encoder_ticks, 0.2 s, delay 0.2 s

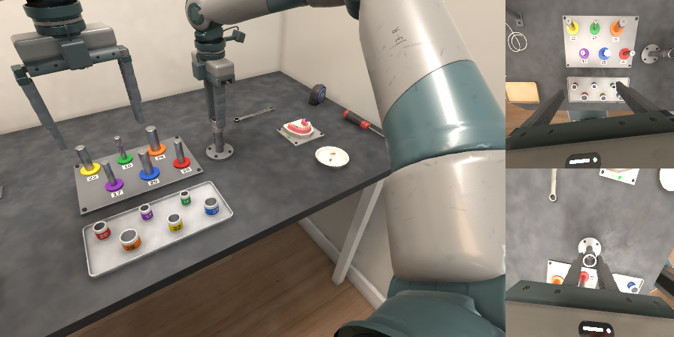R joints -54 143 38 76 125 -72 -65, 692 -397 115, 0 0 -100, -100 8 0, 31. L joints 111 -5 -92 59 109 -98 65, 642 -120 222, 0 0 -100, 0 -100 0, 128. Torso joints 563. Camera 122 -56 497, 59 -48 -64, -63 -78 0
1429,3670,2478,2916,3475,1227,1307,31,3309,1990,1005,2714,3294,937,2785,128,563

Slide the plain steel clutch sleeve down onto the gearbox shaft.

1435,3680,2451,2919,3492,1249,1467,20,3309,1989,1005,2713,3294,937,2784,128,563
